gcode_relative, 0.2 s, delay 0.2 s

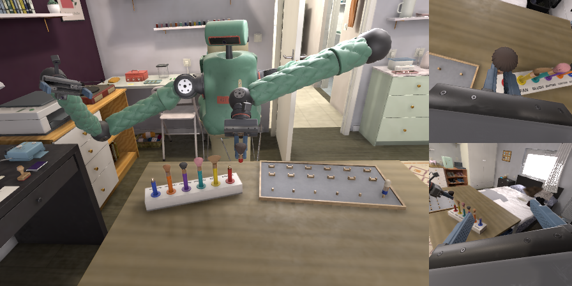R 665 -549 351, 74 67 -7, 64 -67 37, 110. L 756 -4 143, 77 -8 -64, -10 -100 0, 13. Base. Camera 1467 -62 555, -89 -3 -46, -1 100 -5

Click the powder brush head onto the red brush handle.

T2 G91 G1 X-1.2 Y-7.4 Z-5.3 A0.1 B0.3 C-0.2 S0.0
